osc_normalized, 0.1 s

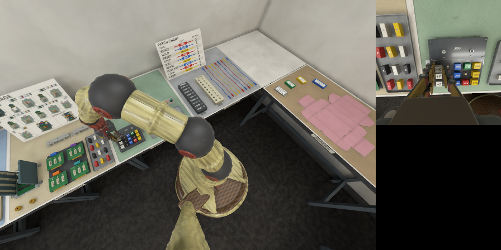R 565 326 67, 0 -1 -100, -12 -99 1, 19. Camera 28 157 885, 35 -28 -89, -62 -79 1

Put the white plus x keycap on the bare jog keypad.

[0.001, 0.001, -0.022, -0.004, 0.003, -0.004, 0.79]
